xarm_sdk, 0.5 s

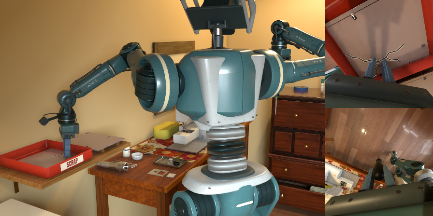R 213 -450 1205, 0 0 -100, -97 24 0, 25. L 372 441 955, 1 6 -100, 100 -7 0, 19. Base. Camera -865 632 1382, 88 -42 -21, -44 -90 -2
right.set_servo_cartesian([212.5, -450.1, 1205.0, 179.8, -0.2, -103.7])
right.set_gripper_position(195)
left.set_servo_cartesian([371.8, 441.1, 955.5, 179.9, -3.5, 86.0])
left.set_gripper_position(145)
base.move(0.0, 0.0, 0.0)

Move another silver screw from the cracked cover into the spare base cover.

right.set_servo_cartesian([212.6, -450.1, 1204.9, 179.8, -0.2, -103.7])
right.set_gripper_position(2)
left.set_servo_cartesian([371.9, 441.0, 953.4, 179.9, -3.5, 86.0])
base.move(0.1, -0.1, 0.0)
